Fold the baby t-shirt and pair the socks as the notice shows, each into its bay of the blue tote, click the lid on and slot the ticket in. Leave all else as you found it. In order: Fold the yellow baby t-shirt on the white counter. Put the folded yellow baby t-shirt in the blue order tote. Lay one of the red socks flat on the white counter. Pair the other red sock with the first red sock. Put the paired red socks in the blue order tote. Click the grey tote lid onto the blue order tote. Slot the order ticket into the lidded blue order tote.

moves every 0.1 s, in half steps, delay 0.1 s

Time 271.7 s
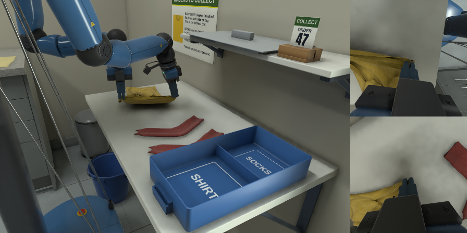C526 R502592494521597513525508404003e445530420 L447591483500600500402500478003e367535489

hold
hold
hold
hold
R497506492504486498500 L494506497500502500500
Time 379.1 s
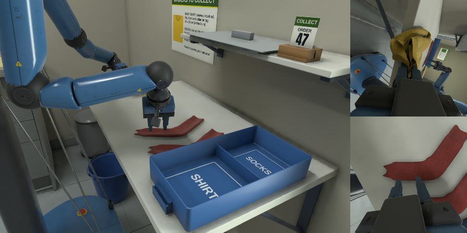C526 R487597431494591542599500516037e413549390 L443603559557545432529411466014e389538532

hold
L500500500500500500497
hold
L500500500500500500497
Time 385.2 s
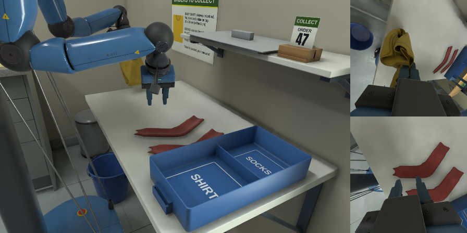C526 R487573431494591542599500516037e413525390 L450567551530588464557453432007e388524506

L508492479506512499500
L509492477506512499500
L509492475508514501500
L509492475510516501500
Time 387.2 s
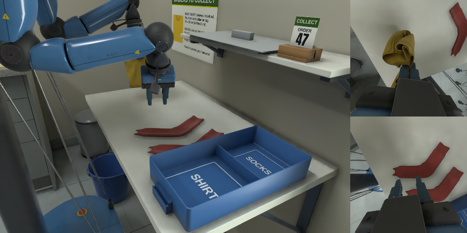C526 R487573431494591542599500516037e413525390 L463559518514598487497487401007e386526493

L518492462512524501500
L518492462512524501500
L518494462510522499500
L518494462508522499500
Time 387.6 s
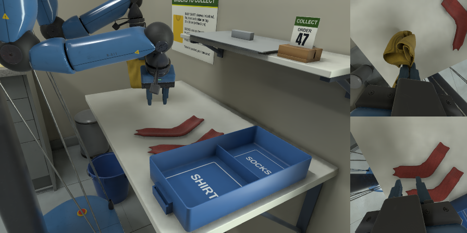C526 R487573431494591542599500516037e413525390 L467557509513599494480497402007e388526492

L518494462506524499500
L516494462506524499500
L516494462506522499500
L518492462506522499500
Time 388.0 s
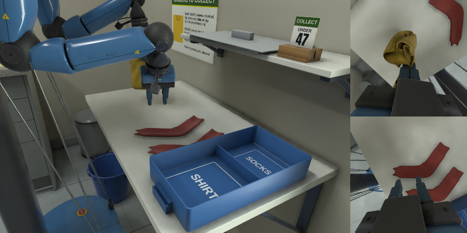C526 R487573431494591542599500516037e413525390 L471556501513599498463502407007e390525490

L518492464506522499500
L518494464506522499500
L516496464506522501500
L516496464506520501500
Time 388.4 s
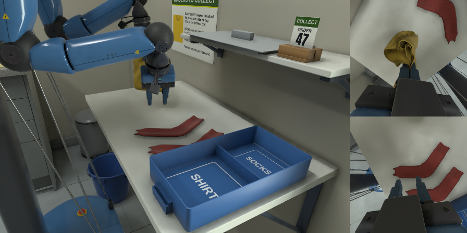C526 R487573431494591542599500516037e413525390 L475555492513599500448507415007e393525489

L516494464504520500500
L516494466504520500500
L516496466506520499500
L514496468506520499500
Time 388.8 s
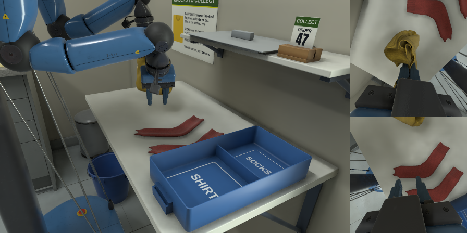C526 R487573431494591542599500516037e413525390 L478554485513599503436510424007e397524487

L514496468504520500500
L514496468504518500500
L515496470506516499500
L513498472506516499500
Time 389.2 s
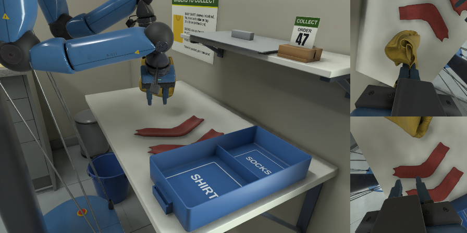C526 R487573431494591542599500516037e413525390 L482553477513599505425513435007e400523485

L513498474504516500500
L513496474504516500500
L511498477504514500500
L509498477504514500500
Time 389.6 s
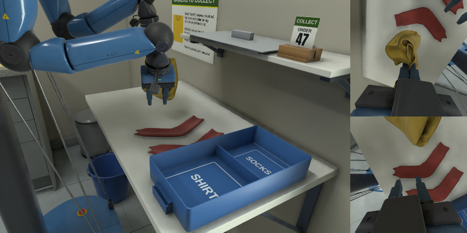C526 R487573431494591542599500516037e413525390 L485553472514599507418516445007e403522483

L510498479502512500500
L510498481502512500500
hold
hold
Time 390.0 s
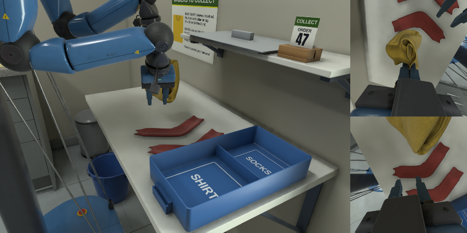C526 R487573431494591542599500516037e413525390 L487552467515599508413517453007e405521481

hold
hold
hold
hold
hold
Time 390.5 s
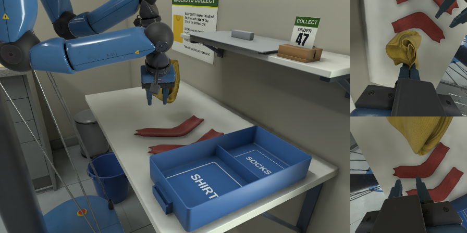C526 R487573431494590542599500516037e413525390 L487552467515598508413517454007e405521481

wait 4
B500497500
B500491500
B500485500
L503500494 B500478500
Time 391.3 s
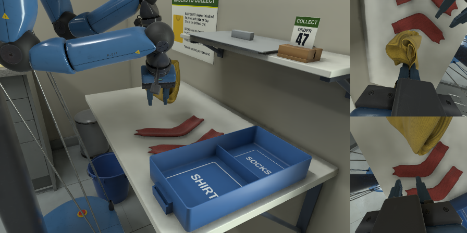C526 R488573429494591542599500516037e413525389 L488552465516598508413517454007e406521479

B499472500
B499466500
B499462500
B500457500
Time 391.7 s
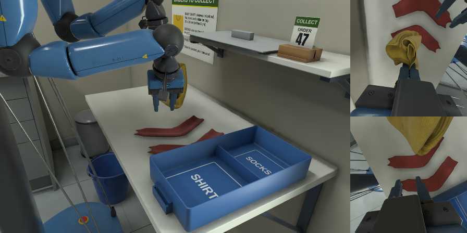C526 R494573417494591542599500516037e419525378 L494552453515598508413517454007e411521469

B499453500
B499450500
B499447500
B500446499
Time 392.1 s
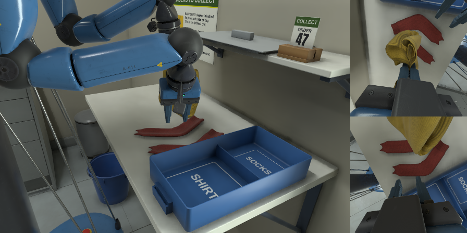C526 R504573398494591542599500516037e428525360 L504552434515598508413517454007e420521451

B499446499
B499445500
B499446500
B499448500
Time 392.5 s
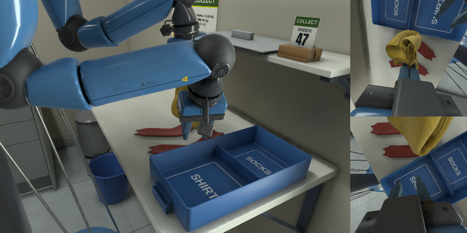C526 R515573376494590542599500516037e439525339 L515552412515598508413517454007e432521429

B499451500
B500453500
B500458500
B499462500
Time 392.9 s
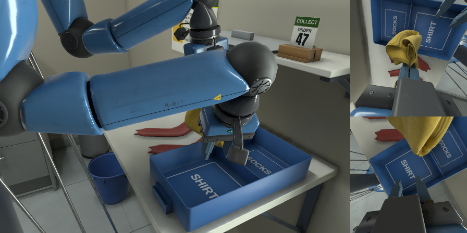C526 R525573357494590542599500516037e449525319 L525552393515598508413517454007e442521410

B499467500
B500473500
B500479500
B500485500
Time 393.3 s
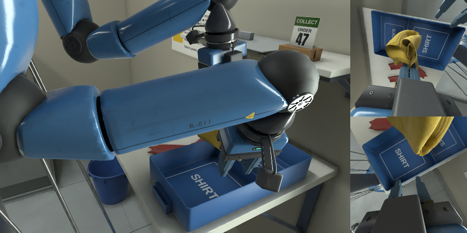C526 R531573345494590542599500516037e456525306 L531552381515598508413517454007e448521397

B500492500
hold
hold
hold
